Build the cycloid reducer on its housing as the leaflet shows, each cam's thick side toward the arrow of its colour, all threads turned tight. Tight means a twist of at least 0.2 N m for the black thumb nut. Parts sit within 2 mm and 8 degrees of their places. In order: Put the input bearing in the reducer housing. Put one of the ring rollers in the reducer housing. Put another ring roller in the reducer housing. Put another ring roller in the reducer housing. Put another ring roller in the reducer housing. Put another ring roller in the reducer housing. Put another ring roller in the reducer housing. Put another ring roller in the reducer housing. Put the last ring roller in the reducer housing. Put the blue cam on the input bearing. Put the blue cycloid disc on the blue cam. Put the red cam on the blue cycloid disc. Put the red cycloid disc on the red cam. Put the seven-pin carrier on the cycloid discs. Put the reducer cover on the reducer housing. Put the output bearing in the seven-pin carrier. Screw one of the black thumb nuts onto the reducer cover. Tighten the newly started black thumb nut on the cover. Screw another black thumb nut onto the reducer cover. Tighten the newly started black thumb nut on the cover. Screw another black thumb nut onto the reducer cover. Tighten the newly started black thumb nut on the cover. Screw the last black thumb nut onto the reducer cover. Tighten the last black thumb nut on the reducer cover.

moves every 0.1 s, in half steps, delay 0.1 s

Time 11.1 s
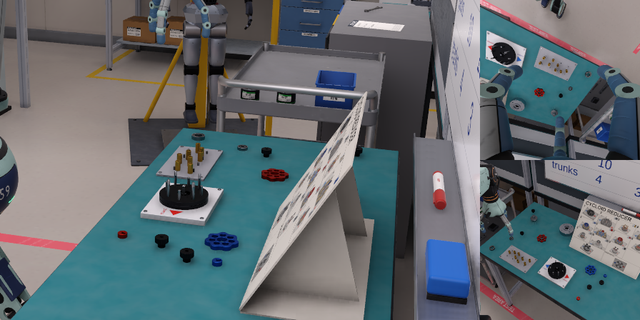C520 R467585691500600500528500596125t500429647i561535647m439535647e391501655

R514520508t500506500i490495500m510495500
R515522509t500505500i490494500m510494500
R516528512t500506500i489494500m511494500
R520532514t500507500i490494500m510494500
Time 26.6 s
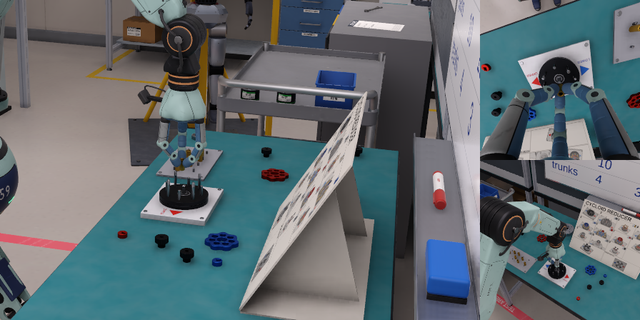C520 R477636625500600501585500553006t500490646i511506646m490506647e415514639

R499524462498516499500
R499526483497510501500
R499518495
hold
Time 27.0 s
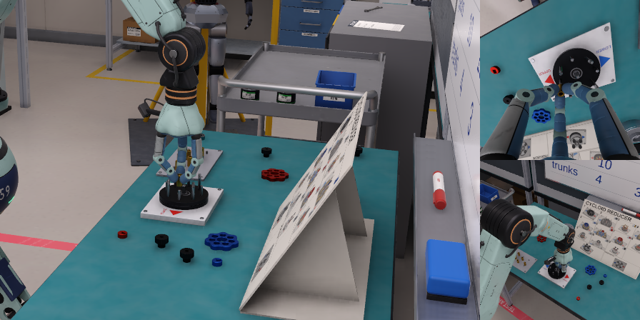C520 R477641617499600500590501544006t500490646i511506646m490506647e418517634

hold
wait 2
R502502501
R502504501
R502508501
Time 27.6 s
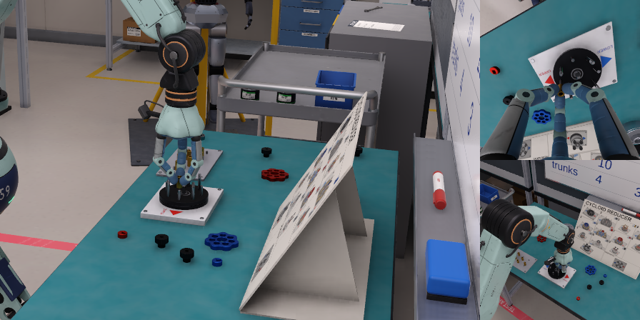C520 R477642617499600500590501544006t500490646i511506646m490506647e418517634

R500510500
R500510500
R500510500
R500510500t500508496i487495493m513494493
